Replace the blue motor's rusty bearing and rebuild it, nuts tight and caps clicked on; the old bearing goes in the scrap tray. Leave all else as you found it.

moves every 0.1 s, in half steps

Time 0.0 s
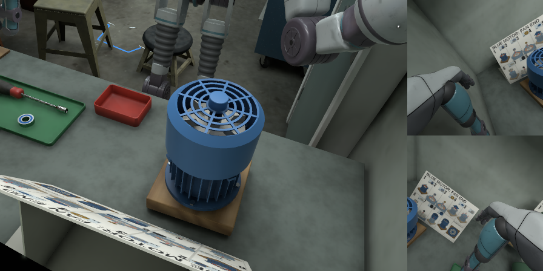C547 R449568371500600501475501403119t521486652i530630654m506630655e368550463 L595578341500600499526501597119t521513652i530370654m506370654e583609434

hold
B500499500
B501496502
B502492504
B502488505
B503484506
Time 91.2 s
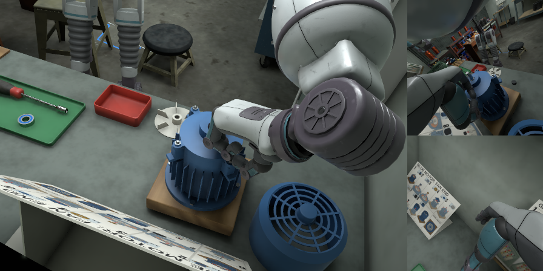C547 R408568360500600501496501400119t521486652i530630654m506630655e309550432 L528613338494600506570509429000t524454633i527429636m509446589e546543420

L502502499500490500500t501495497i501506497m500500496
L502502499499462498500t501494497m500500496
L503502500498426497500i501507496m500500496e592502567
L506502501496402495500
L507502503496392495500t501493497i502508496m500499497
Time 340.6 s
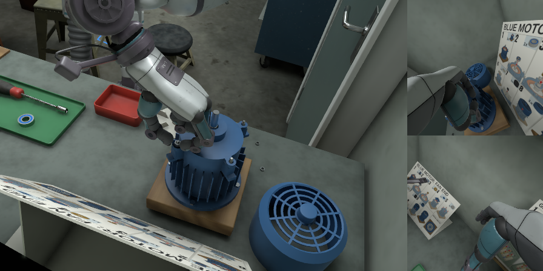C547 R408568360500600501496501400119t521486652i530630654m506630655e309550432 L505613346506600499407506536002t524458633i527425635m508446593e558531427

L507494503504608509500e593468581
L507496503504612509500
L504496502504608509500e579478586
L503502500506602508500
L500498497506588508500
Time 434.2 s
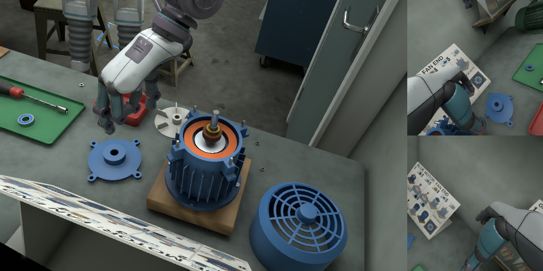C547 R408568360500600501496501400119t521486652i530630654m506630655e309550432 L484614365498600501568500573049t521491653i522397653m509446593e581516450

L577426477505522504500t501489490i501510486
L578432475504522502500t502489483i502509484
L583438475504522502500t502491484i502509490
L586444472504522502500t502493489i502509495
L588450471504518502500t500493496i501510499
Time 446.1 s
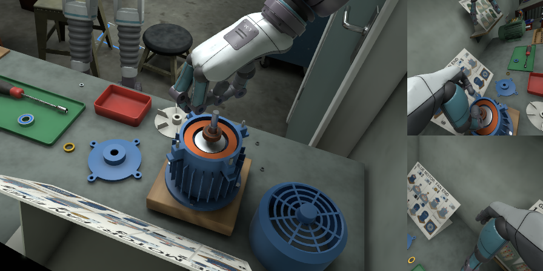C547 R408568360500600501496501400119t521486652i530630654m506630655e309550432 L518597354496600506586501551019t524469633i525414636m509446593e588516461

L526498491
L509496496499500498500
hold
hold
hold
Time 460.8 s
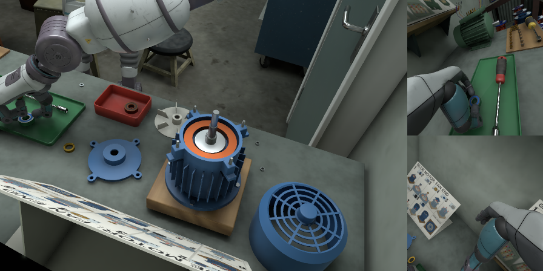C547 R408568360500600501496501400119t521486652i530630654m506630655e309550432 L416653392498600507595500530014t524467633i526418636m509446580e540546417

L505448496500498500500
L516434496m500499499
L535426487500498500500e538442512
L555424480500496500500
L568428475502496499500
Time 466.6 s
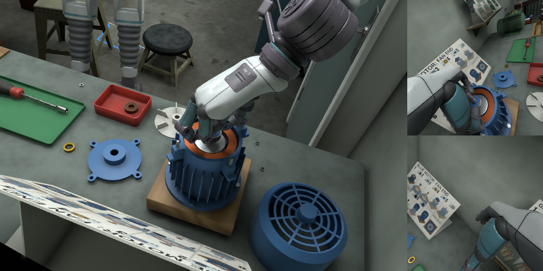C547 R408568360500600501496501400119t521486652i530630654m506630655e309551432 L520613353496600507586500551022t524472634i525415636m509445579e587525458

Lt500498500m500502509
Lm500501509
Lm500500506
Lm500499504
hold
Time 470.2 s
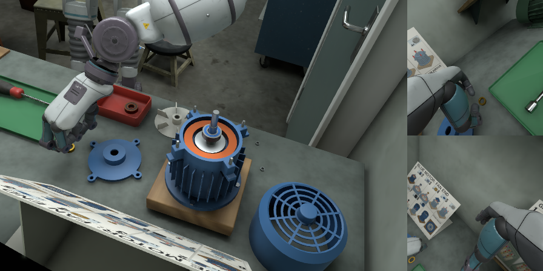C547 R408568360500600501496501400119t521486652i530630654m506630655e309550432 L449649374494600504556500583012t524465633i526419635m509446593e564547435

hold
hold
L491508501
L480518502
L480528502
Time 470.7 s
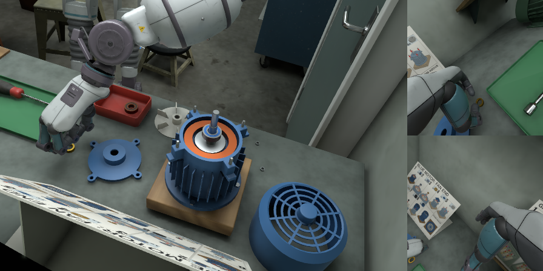C547 R408568360500600501496501400119t521486652i530630654m506630655e309550432 L446652374494600504556500583012t524465633i526419635m509446593e562549434

L487530502
L496526501
L498518501
L498510501
hold
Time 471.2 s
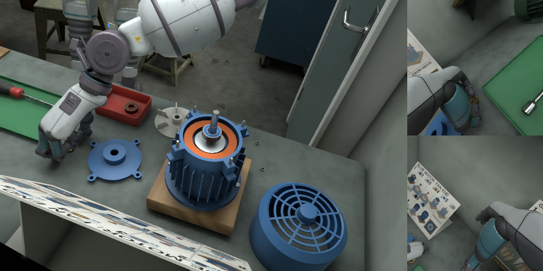C547 R408568360500600501496501400119t521486652i530630654m506630655e309550432 L445657374494600504556500583012t524465633i526419635m509446593e560553433

L500500500
hold
Lt500499500i500502500
Lt500495500i500505500
hold
Li501505500
Lt500503500i500501500
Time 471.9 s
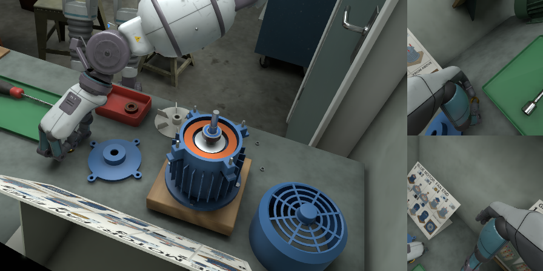C547 R408568360500600501496501400119t521486652i530630654m506630655e309550432 L445657374494600504556500583006t524461634i526423636m509446593e560554433

Lt500501499i500502499m500500499
Lt501498498i501503498m500501496
Lt501496498i501504498
Li501504499m500500496
Lt500496499m500500496
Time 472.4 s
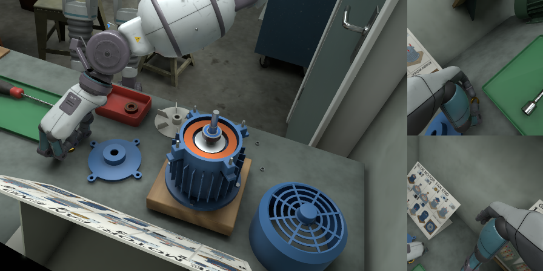C547 R408568360500600501496501400119t521486652i530630654m506630655e309550432 L445657374494600504556500583007t525462633i527424635m509446588e560554433

Lm500500496
Li500504498m500500496
Lm500500496
hold
Lm500500496
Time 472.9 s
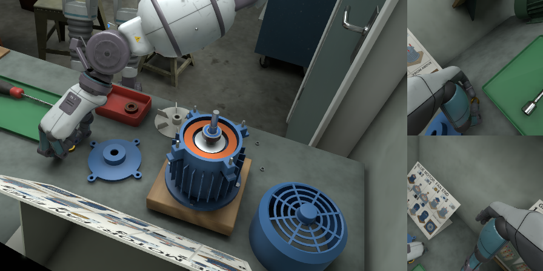C547 R408568360500600501496501400119t521486652i530630654m506630655e309550432 L445657374494600504556500583007t524463633i526425635m509446582e560554433

hold
hold
L500486500m500498498
L502468499e505474496
L508442497500502500500
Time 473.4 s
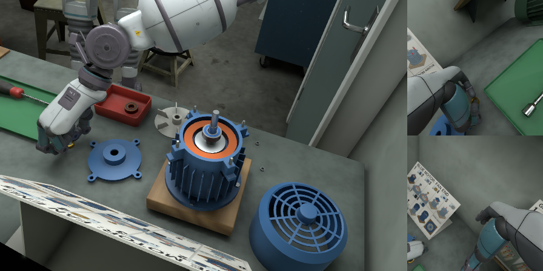C547 R408568360500600501496501400119t521486652i530630654m506630655e309550432 L446652374494600503556501583008t524463634i527425635m509444579e561551433

L516426496500504500500
L533418491502508499500
L551414485502512499500e538418515
L565414480501512502500e542410524
L572420480503514500500e542418531
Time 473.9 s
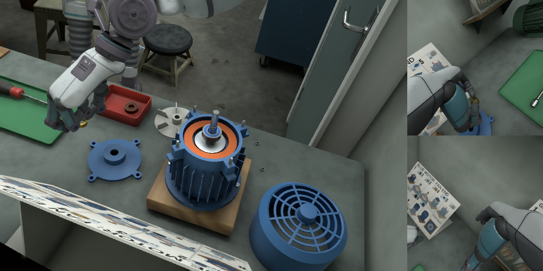C547 R408568360500600501496501400119t521486652i530630654m506630655e309551432 L458630371494600503563501577008t524463634i527425635m509444579e570533437

L578424478503514500500e539424536
L580430477503516500500
L583432475502516499500
L586438475502516499500
L588440476503516500500
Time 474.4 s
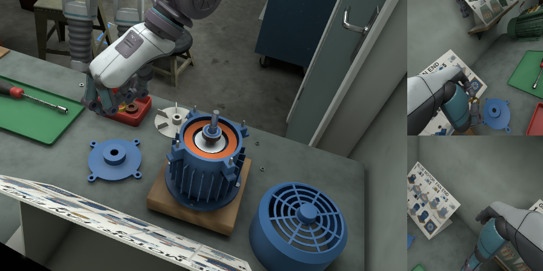C547 R408568360500600501496501400119t521486652i530630654m506630655e309550432 L480612365496600505574500567008t524463634i527425635m509444579e580518449

L590442475503516500500
L592444473500516500500e525494538
L593448472500516500500e521496532
L593452472502514499500e516500526
L595462474503514500500e512502521
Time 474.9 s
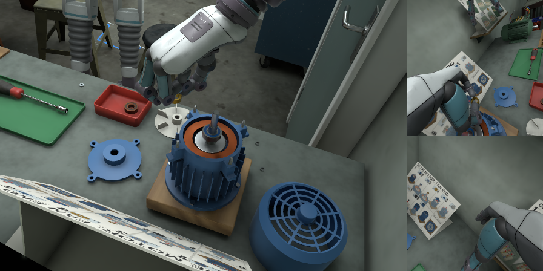C547 R408568360500600501496501400119t521486652i530630654m506630655e309551432 L505597358496600505583500556008t524463634i527425635m509444579e587517459

L587472474503510500500
L577484477502508499500
L554504486
L533514491500504500500
L515514497i501503499
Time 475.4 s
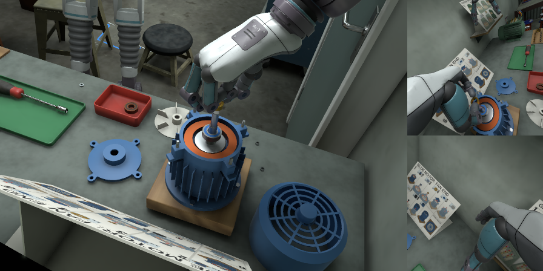C547 R408568360500600501496501400119t521486652i530630654m506630655e309550432 L520597354496600506586501551008t524463634i527425635m509444579e589519461

Lt499497499i500502500m500500502
L499500498t499498499m500501504
Li500502499m500501505
L500500500t500498499
hold
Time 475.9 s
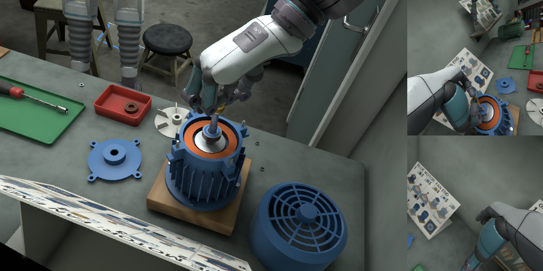C547 R408568360500600501496501400119t521486652i530630654m506630655e309550432 L520597353496600506586500551007t524462633i526425636m509445584e589519461

hold
L500508500
L500518500
L499528498m500500501
L499532498e495504489
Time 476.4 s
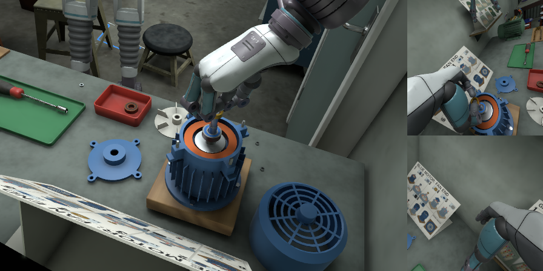C547 R408568360500600501496501400119t521486652i530630654m506630655e309550432 L520601353496600506586500551007t524462633i526425636m509445584e588521461

L500534500
L503532500
L501530502
L500524500
L500520500
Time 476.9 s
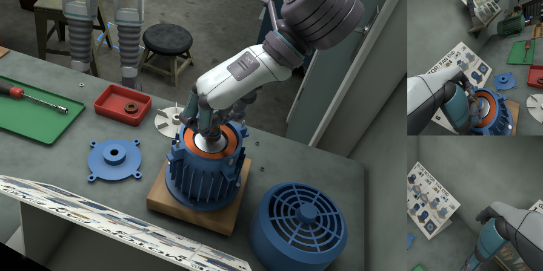C547 R408568360500600501496501400119t521486652i530630654m506630655e309550432 L520609353496600506586500551007t524462633i526425636m509445585e588523459

L500518500
L500510500
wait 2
Lt500499500i500501500
Lt500501500i500501500
Li500499500
hold
Lt500502500i500498500
Li500498500
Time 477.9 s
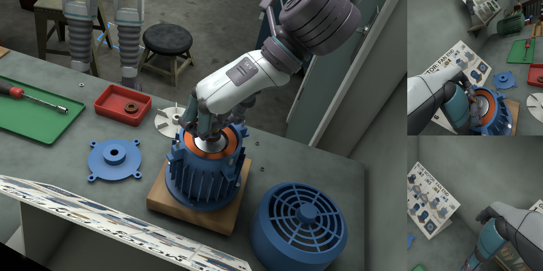C547 R408568360500600501496501400119t521486652i530630654m506630655e309551432 L520611353496600506586500551009t523464633i526423636m509445585e587524459

Lt500503500i499496500m500500502
Lt500501500m500500505
Lt501499500m500500506
Lm500500505
Lm500500503
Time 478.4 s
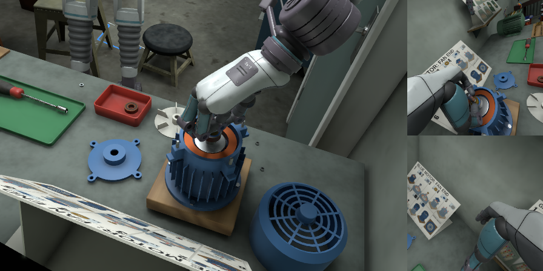C547 R408568360500600501496501400119t521486652i530630654m506630655e309550432 L520611353496600506586500551011t524464633i526420636m509446591e587524459

Lm500500502
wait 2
L500484500
L500464500
L500446500e504478505
L500442500502500499500e503474508
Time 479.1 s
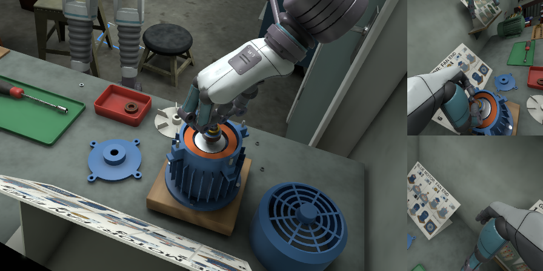C547 R408568360500600501496501400119t521486652i530630654m506630655e309550432 L520604353496600506586500551011t524464633i526420636m509446592e588521460

L500446500e503480508
L500458500e502486503
L500480500
L499492498
hold
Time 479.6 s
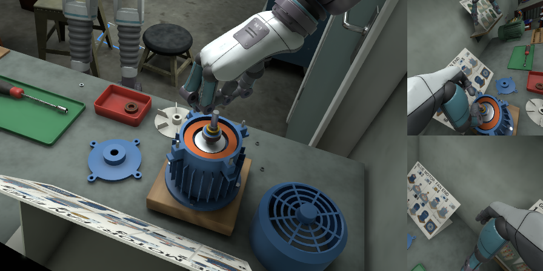C547 R408568360500600501496501400119t521486652i530630654m506630655e309551432 L520595353497600506586500551011t524464633i526420636m509446592e589518461

hold
Li500499500
Lt500504505i500494507m499500506
Lt500517516i500480517m498494527
Lt500532520i501463518m498466553
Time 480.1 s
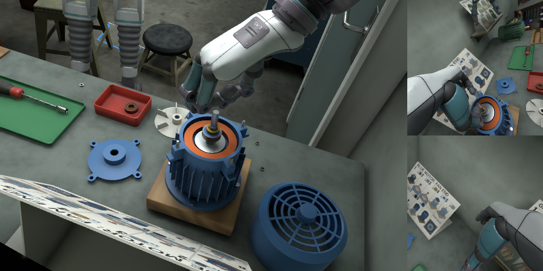C547 R408568360500600501496501400119t521486652i530630654m506630655e309551432 L520595353496600507586500551029t524475645i525405649m506444610e589518461

Lt501539513i504461509m501438552
Lt499531504i505477502m503438533
Lt497517499i507489499m501456509
Lt497509498i505496499m501479500
Lm500490499
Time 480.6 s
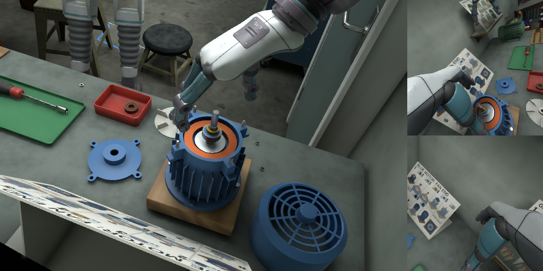C547 R408568360500600501496501400119t521486652i530630654m506630655e309551432 L520595353496600507586500551119t522513652i533373655m509372654e589518461

Lm500496500
hold
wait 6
L490488503500498500500t500492502i500499500m500503500
L476480508500496500500t500489502i500502500m500506500
L452490515497492500500t500487501i500506499m500509500
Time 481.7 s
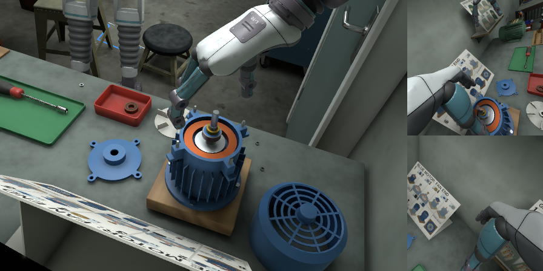C547 R408568360500600501496501400119t521486652i530630654m506630655e309551432 L518593354496600506585500552113t522508653i533376655m509372655e589517461

L430514523499488498500t499488500i500509499m500510500
L418536527499486498500t499490500i500508499m500511500e494494492
L413548526497484500500t500490500i500508500m500511500e491492484
L415558526496482498500t500490500i500509500m500511500
L421566527496480498500t500489500i500511500m500511500
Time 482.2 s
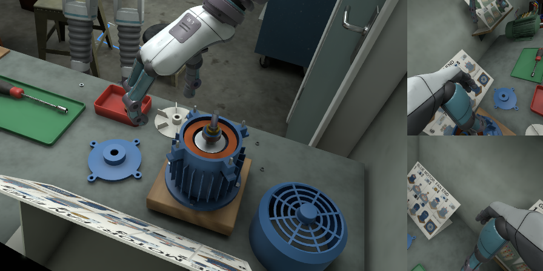C547 R408569360500600501496501400119t521486652i530630654m506630655e309551432 L497603361498600505577499564081t521491653i533390655m509389655e587516458

L423566523496478498500t500491500i500511500m500511500
L428572523496478498500t500498500i500505500m500506500
L432580522496480498500t500499500i500505500m500505500
L438584520496482498500t500498500m500504500
L448588517496484498500i500503500e471556467
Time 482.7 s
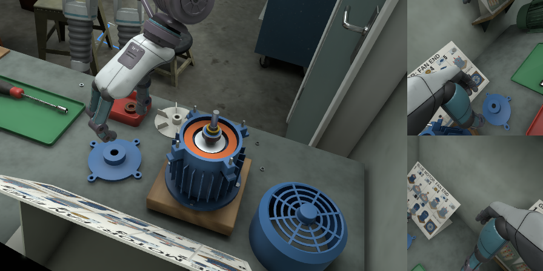C547 R408568360500600501496501400119t521486652i530630654m506630655e309551432 L477622367499600502564499577062t521484654i533401655m509401655e580522447

L459590512496484498500t500499500m500501500e473562473
L473574507497488500500t500495499i500504499m500503499e479554481
L490562507t500500499i500501500m500501500
L498532501497498500500
Lt500502500
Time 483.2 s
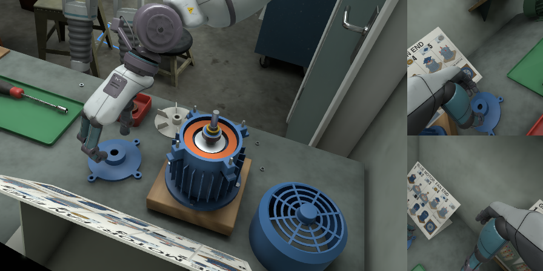C547 R408568360500600501496501400119t521486652i530630654m506630655e309550432 L471640368500600500557500582057t521481653i533404655m509403654e575534443

hold
hold
hold
hold
hold
L502514499500494500500
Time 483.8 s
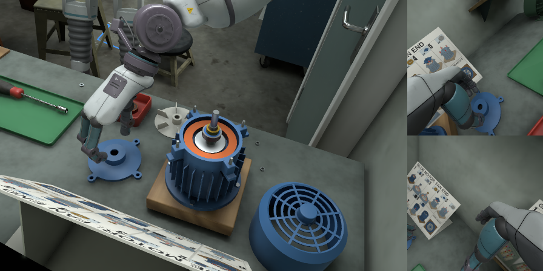C547 R408568360500600501496501400119t521486652i530630654m506630655e309550432 L471640368500600500557500582058t521481653i533403655m509403655e575534443

L503530500500488500500
L501538502500490500500
L500536500500494500500
L500530500500496500500
L500520500
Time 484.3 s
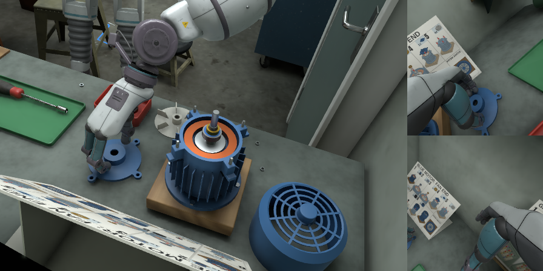C547 R408568360500600501496501400119t521486652i530630654m506630655e309550432 L472648369500600500550500586058t521481653i533403655m509403655e573541443

L500510500
hold
Lm500499500
hold
Lt500498500i500502500m500502500
Lt500495500i500505500m500505500
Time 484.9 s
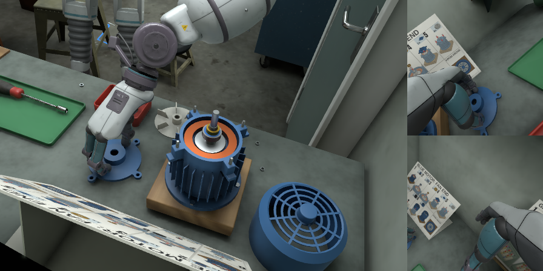C547 R408568360500600501496501400119t521486652i530630654m506630655e309550432 L472649369500600500550500586057t521481653i533404655m509403654e573542443

hold
Lt500496500i500505500m500505500
Lt500496500i500505500m500505500
Li500505500m500505500
Lt500497500i500505500m500505500
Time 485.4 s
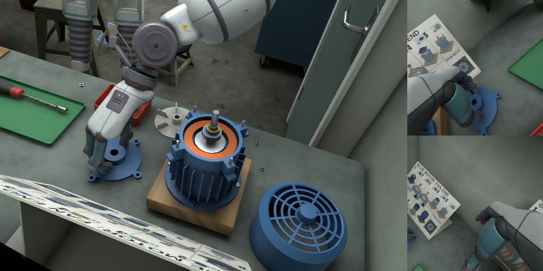C547 R408568360500600501496501400119t521486652i530630654m506630655e309550432 L471649368500600500550500586044t522475653i533411655m509409654e573542443

L500502500t500501500i500501500m500505500
Li500501500m500499500
Lt501487498i500507498m500505498
Lt502472494i499514497m499512496
Lt503463489i498519495m499517494
hold
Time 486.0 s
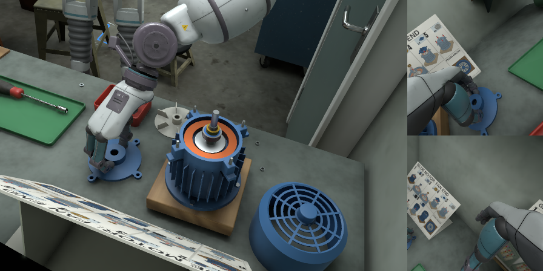C547 R408568360500600501496501400119t521486652i530630654m506630655e309550432 L471649369499600500550500586039t522472653i534414654m509413654e573542443

Lt503464489i498520495m500517494
hold
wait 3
L500488500e499484496
L500468500
L499440498500504500500
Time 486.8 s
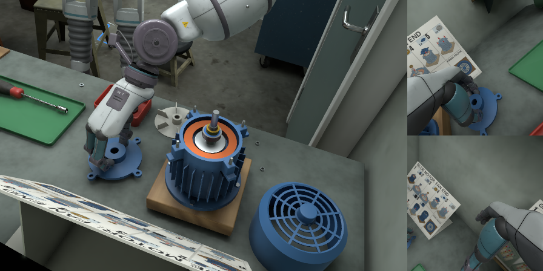C547 R408568360500600501496501400119t521486652i530630654m506630655e309550432 L472646368500600500550500587038t521473653i535415655m509413654e574540443

L503420500500506500500
L508404497500510500500e517436510
L514396495502514499500e519426513
L520392493502516499500e521426519
L529394492502518499500t505464488e521432526
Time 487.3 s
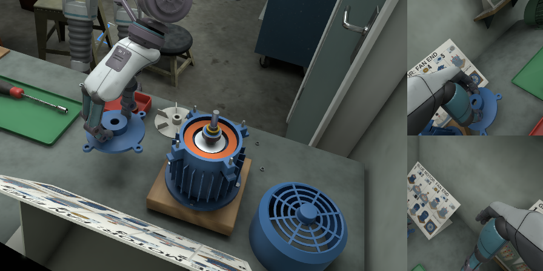C547 R408568360500600501496501400119t521486652i530630654m506630655e309550432 L474622368500600499559500581038t521473653i535415655m509413654e579524447

L539398489501520502500e525438534
L547400486501520502500
L557410483503520500500
L565412480502522499500
L575422478502522499500
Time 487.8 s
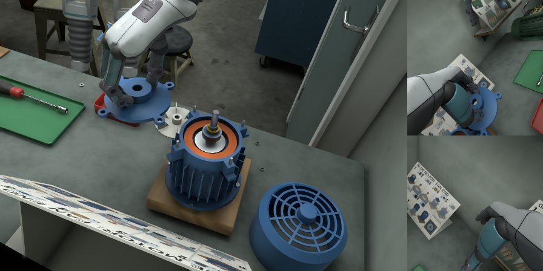C547 R408568360500600501496501400119t521486652i530630654m506630655e309550432 L488596364500600499573500568038t522472653i535414655m509413654e586512457

L583432475503520500500e519492533
L591446472501518502500e515498528
L595460471500518500500e513504525
L592482473500514500500e509508516
L581502476502510499500e505510506
